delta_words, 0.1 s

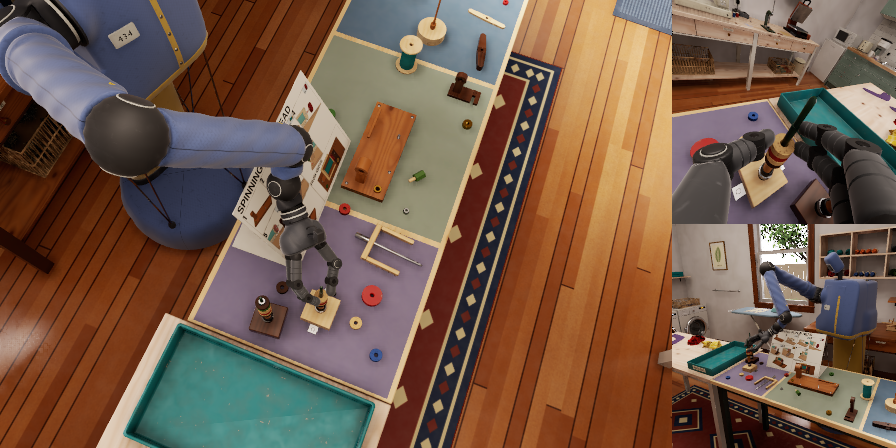R 9 1254 321, 33 51 -80, -81 -27 -51, 26, tips 0 -23 178, 15 28 178, -15 23 181. Base. Camera 1430, 3 93 36, 100 -3 0

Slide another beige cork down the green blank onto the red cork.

R right 0 close 15t500502500i500500500m500496499 B500500500
